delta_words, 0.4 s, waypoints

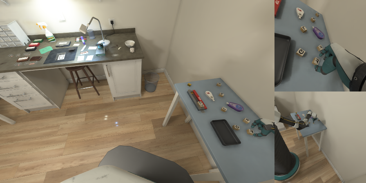R 692 637 231, 0 100 0, 38 0 92, 23, tips 15 20 124, 15 73 125, 6 43 74, -10 40 66, -22 39 59. Base. Head 18 50. Camera 1519, 0 77 64, 100 1 0

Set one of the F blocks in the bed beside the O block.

R right 1 down 16 away 2 open 1t500500500i500499500m500500500r500500500l500500500 B500500500
